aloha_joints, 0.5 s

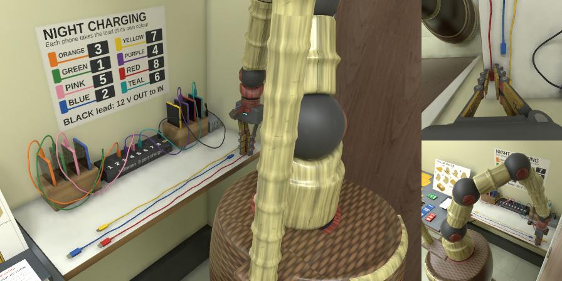R joints 41 25 37 95 0 23 48, 422 -339 19, 0 0 -100, 100 2 0, 12. Torso joints 260. Base. Camera -239 533 695, 60 -62 -51, -72 -70 0
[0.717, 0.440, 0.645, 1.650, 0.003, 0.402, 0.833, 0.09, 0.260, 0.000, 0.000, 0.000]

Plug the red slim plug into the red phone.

[0.716, 0.310, 0.593, 1.713, 0.001, 0.520, 0.836, 0.08, 0.260, 0.000, 0.000, 0.000]
